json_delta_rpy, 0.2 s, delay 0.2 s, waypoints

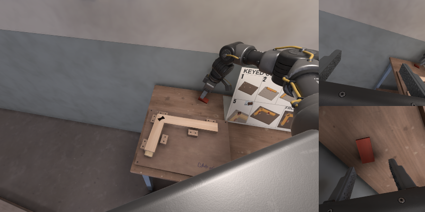R 574 -466 79, 13 11 -99, -60 80 1, 62. L 483 390 428, 77 -59 -25, -59 -80 9, 110. Base. Head -20 54. Camera 119 -25 742, 55 -20 -81, -33 -94 0

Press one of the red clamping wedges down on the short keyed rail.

{"right": {"position": {"x": 5.3, "y": -9.8, "z": -11.8}, "rotation": {"roll": -0.2, "pitch": 0.0, "yaw": -0.6}}, "left": {"position": {"x": -0.6, "y": 0.4, "z": -0.8}}, "base": {"forward": -0.1, "left": 0.0, "turn_left": 0.1}, "head": {"pan": 1.0, "tilt": -0.4}}
